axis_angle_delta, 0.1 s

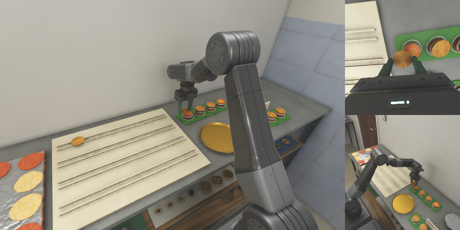R 661 -127 74, 0 1 -100, 0 -100 -1, 54. Base. Camera 44 319 601, 69 -41 -60, -49 -87 3

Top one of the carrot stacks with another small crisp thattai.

position: 0.5 -2.8 -0.8; rotation: -0.93 -0.33 -0.14 0.3; gripper: 5.3
